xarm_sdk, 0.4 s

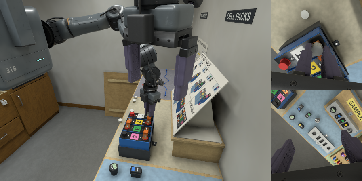R 603 -217 453, 2 6 -100, 85 -53 -2, 94. L 557 140 131, -1 0 -100, 74 -67 0, 22. Base. Camera 621 -468 563, -19 87 -45, 98 20 -2
right.set_servo_cartesian([603.3, -217.4, 452.6, -179.1, -3.4, 58.2])
right.set_gripper_position(850)
left.set_servo_cartesian([557.3, 140.3, 130.7, -179.8, 0.3, 47.9])
left.set_gripper_position(200)
base.move(0.0, 0.0, 0.0)

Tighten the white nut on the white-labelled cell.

right.set_servo_cartesian([603.6, -217.3, 452.9, -179.1, -3.4, 58.2])
left.set_servo_cartesian([560.6, 141.6, 129.6, -180.1, -0.1, -7.0])
left.set_gripper_position(104)
base.move(0.1, 0.2, 0.0)
